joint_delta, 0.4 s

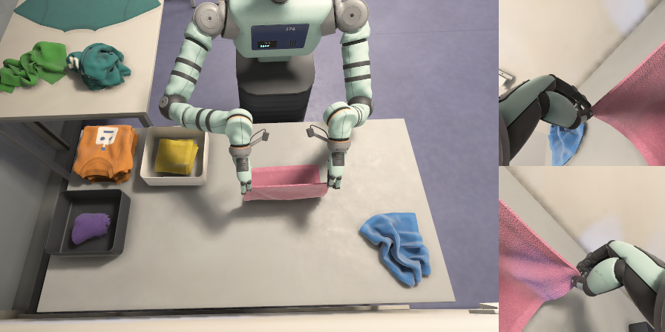R joints 65 40 -38 104 62 -106 88, 618 -125 913, 17 0 -99, 99 0 17, 0, tips 13 36 102, 18 48 105, 4 49 104. L joints 56 19 -14 104 50 -121 72, 616 131 924, 17 1 -99, -99 -1 -17, 0, tips 14 -37 102, 18 -49 105, 3 -46 103. Torso joints 175. Base. Camera 962 -99 1797, -42 -2 -91, 2 100 -3

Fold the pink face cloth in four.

R506484490438479547458499t501510496i500492497m500497499 L512508489438482565471500t500492497i499509497 B500500500
